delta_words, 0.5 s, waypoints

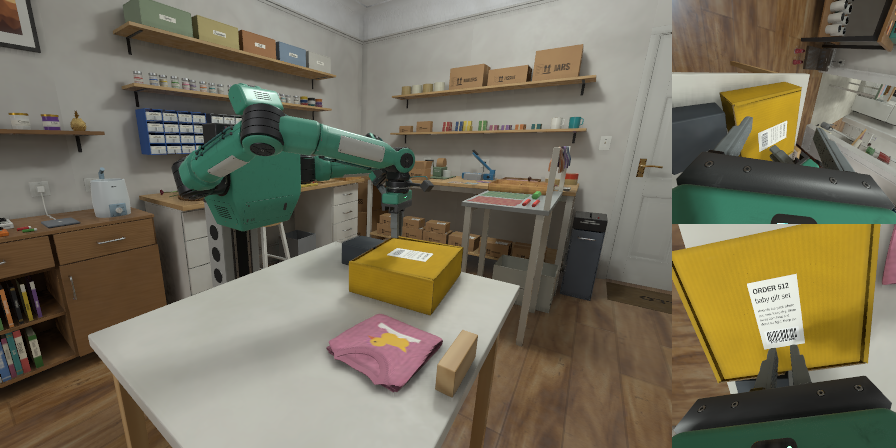R 178 253 891, 2 100 -1, -55 0 -84, 18. L 216 161 1059, 49 73 -47, 53 -68 -50, 87. Base. Camera 401, 0 25 97, 100 0 0

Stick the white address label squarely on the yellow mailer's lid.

R left 50 up 39 near 29 tipnear 1 cw 1 tipright 3 open 22 L right 10 up 17 away 15 tipaway 2 tipleft 1 open 4
